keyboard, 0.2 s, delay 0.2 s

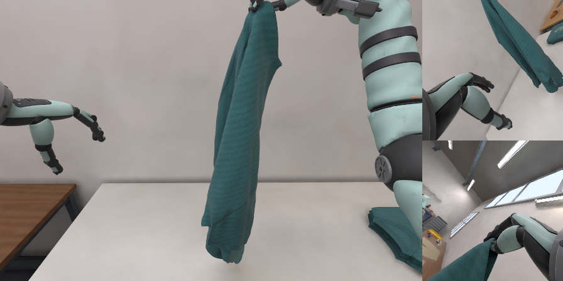R 81 -61 433, -83 53 15, -52 -85 9, 0, tips 9 33 104, 18 37 104, 3 41 106. L -224 164 301, 11 97 23, -41 26 -88, 70, tips 13 2 105, 18 -81 106, 3 -81 105. Base. Head 0 24. Camera 1526, 0 43 90, 100 0 0

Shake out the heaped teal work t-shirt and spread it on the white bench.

L> f1 w1
